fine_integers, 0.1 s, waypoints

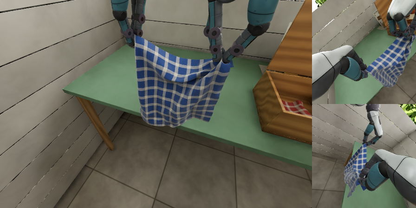R 552 -26 321, 2 0 -100, 37 93 1, 0, tips 21 39 151, 30 56 153, 6 56 152. L 581 192 323, 0 0 -100, -94 34 0, 0, tips 21 -48 154, 31 -63 155, 6 -58 153. Base. Camera 252 24 440, 66 21 -72, 30 -95 0
55178,-2614,32102,5870,30708,113,0,2067,3903,15136,3018,5613,15267,592,5570,15223,58053,19162,32302,-18037,25718,-3,0,2120,-4791,15423,3113,-6269,15501,650,-5843,15330,0,0,0

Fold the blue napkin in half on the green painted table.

52338,-8039,31750,6433,30720,-97,47,2287,4503,14981,2877,5066,14998,593,5562,15222,54877,15535,31986,-18642,25385,39,0,2324,-6574,14836,2938,-5021,15044,668,-5554,15169,10,-13,-6
